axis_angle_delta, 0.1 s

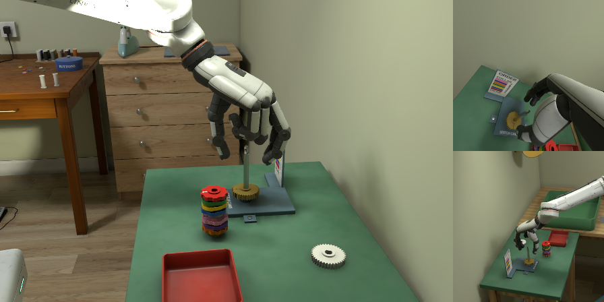R 634 103 118, 2 -1 -100, 89 -45 2, 65, tips 21 24 176, 34 110 178, 9 110 178, -14 57 94, -30 55 84. Base. Camera 393 -658 454, 24 89 -39, 97 -26 -1

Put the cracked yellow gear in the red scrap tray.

position: 0.0 -0.1 -4.3; rotation: 0.42 -0.91 -0.04 0.3; gripper: 6.5; thumb: 0.0 0.0 0.0; index: 0.0 0.0 0.0; ring: 0.0 0.0 0.0; little: 0.0 0.0 0.0
base: 0.0 0.0 0.0
